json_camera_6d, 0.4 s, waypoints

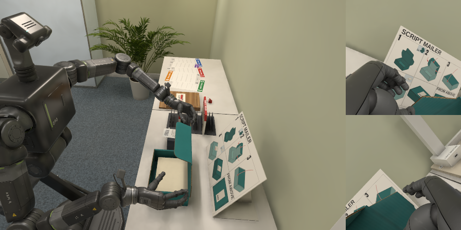R 3 250 805, 70 -27 66, 70 43 -57, 96, tips 15 -12 123, 21 102 125, 4 106 125, -12 107 121, -28 104 102. L 81 26 1127, 19 83 -53, -98 9 -20, 30, tips 15 -24 124, 21 -69 126, 4 -69 125, -12 -70 122, -27 -71 109. Base. Camera 877, 4 -82 -58
{"right": {"position": [0.003, 0.250, 0.805], "rotation": [0.122, -0.862, -0.491, 0.700, 0.425, -0.574], "gripper": 0.096, "thumb": [0.015, -0.012, 0.123], "index": [0.021, 0.102, 0.125], "middle": [0.004, 0.106, 0.125], "ring": [-0.012, 0.107, 0.121], "little": [-0.028, 0.104, 0.102]}, "left": {"position": [0.081, 0.026, 1.127], "rotation": [0.117, -0.552, -0.826, -0.975, 0.093, -0.201], "gripper": 0.030, "thumb": [0.015, -0.024, 0.124], "index": [0.021, -0.069, 0.126], "middle": [0.004, -0.069, 0.125], "ring": [-0.012, -0.070, 0.122], "little": [-0.027, -0.071, 0.109]}, "base": [0.000, 0.000, 0.000]}

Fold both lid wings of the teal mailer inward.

{"right": {"position": [0.006, 0.252, 0.803], "rotation": [0.127, -0.854, -0.505, 0.690, 0.442, -0.573], "gripper": 0.096, "thumb": [0.015, -0.012, 0.124], "index": [0.021, 0.106, 0.124], "middle": [0.004, 0.106, 0.125], "ring": [-0.013, 0.107, 0.121], "little": [-0.028, 0.104, 0.102]}, "left": {"position": [0.083, 0.027, 1.127], "rotation": [0.116, -0.544, -0.831, -0.976, 0.090, -0.196], "gripper": 0.029, "thumb": [0.015, -0.025, 0.124], "index": [0.021, -0.069, 0.125], "middle": [0.004, -0.069, 0.125], "ring": [-0.012, -0.070, 0.122], "little": [-0.027, -0.072, 0.109]}, "base": [0.000, 0.000, 0.000]}
